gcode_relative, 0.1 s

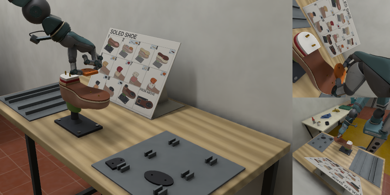R 323 452 986, 41 -1 -91, 2 100 0, 26, tips 16 19 106, 16 74 107, 6 44 64. Base. Camera 1153 -103 1306, -67 64 -37, 69 72 0

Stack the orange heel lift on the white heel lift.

G91 G1 X0.0 Y0.0 Z0.0 A0.0 B0.0 C0.0 S10.3
M100 (base) -24.7 0.0 0.0
